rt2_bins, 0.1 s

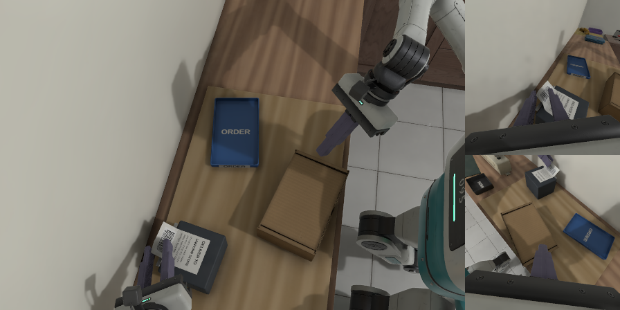R 403 -71 146, 37 34 -87, 67 -74 0, 0. L 697 222 115, 33 -76 -56, -83 -52 21, 31. Base. Camera 456 367 917, 16 -44 -89, -97 -25 -5

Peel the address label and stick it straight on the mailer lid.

0 128 128 128 128 128 128 255 126 129 129 135 120 119 193 128 128 128
